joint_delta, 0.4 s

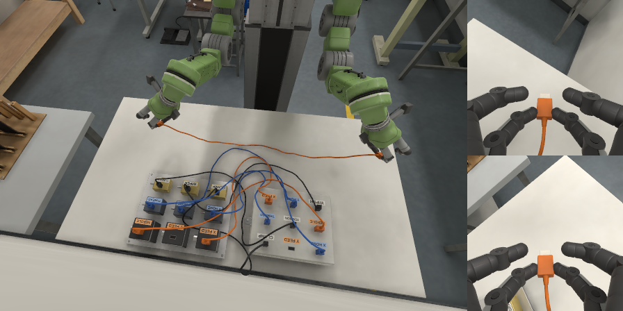R joints 6 -21 83 59 74 156 -55, 447 -380 980, -7 -56 -82, -81 51 -28, 36, tips 18 -26 131, 18 26 131, -18 16 147, -18 -16 146. L joints 0 -12 71 67 70 158 -61, 485 348 988, 2 59 -80, 86 40 32, 36, tips 18 26 130, 18 -26 131, -18 -16 147, -18 16 147. Torso joints 679. Base. Camera 864 -43 1580, -46 -9 -89, -14 99 -3

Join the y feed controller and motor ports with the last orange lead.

R518707444392541585568501t500500500i500500500m500476488r500524489 L492666515328541579624499t500500500i500500500m500524489r500476488 B500500500
